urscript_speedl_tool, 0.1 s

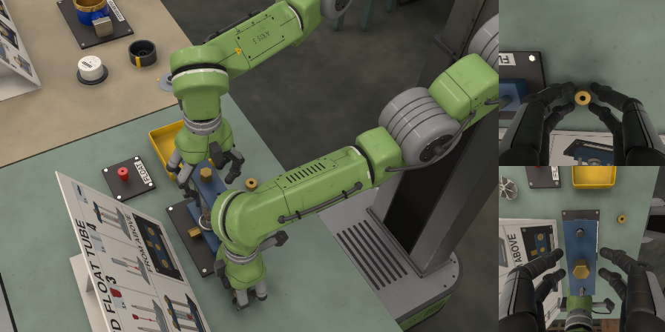R -58 779 573, 0 100 0, 88 0 48, 54, tips 18 -35 147, 18 35 147, -18 35 147, -18 -35 147. L 6 945 438, 0 100 0, 47 0 -88, 21, tips 19 19 146, 18 -19 146, -18 -19 147, -18 19 147. Base. Camera 962, 2 79 61, 100 -2 0

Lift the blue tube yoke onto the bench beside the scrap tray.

speedl(in_tool([0.000, 0.000, 0.000, 0.00, 0.00, 0.00]), a=5) # right
rq_move(163) # right
set_thumb([0.000, 0.020, 0.000]) # right
set_index([0.000, -0.020, 0.000]) # right
set_middle([0.000, -0.020, 0.000]) # right
set_ring([0.000, 0.020, 0.000]) # right
speedl(in_tool([0.000, 0.000, 0.000, 0.00, 0.00, 0.00]), a=5) # left
rq_move(211) # left
set_thumb([0.000, 0.000, 0.000]) # left
set_index([0.000, 0.000, 0.000]) # left
set_middle([0.000, 0.000, 0.000]) # left
set_ring([0.000, 0.000, 0.000]) # left
set_base([0.000, 0.000, 0.00])
